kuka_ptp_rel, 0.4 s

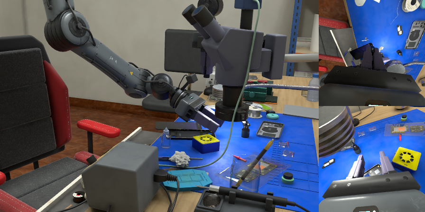R joints 17 5 -89 61 53 -28 -138, 455 45 797, 88 16 -44, 18 -98 -1, 44. L joints 74 39 -107 117 -71 -23 78, 338 169 929, 0 0 -100, 100 5 0, 9. Torso joints 550. Base. Camera 946 -873 1160, -59 76 -29, 79 62 2

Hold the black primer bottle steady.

R: PTP_REL {A1 1.20, A2 2.04, A3 -0.74, A4 2.46, A5 -3.25, A6 1.06, A7 0.19}
L: PTP_REL {A1 0.00, A2 -0.07, A3 0.02, A4 -0.05, A5 0.00, A6 0.02, A7 0.01}
L: GRIP(0.0)
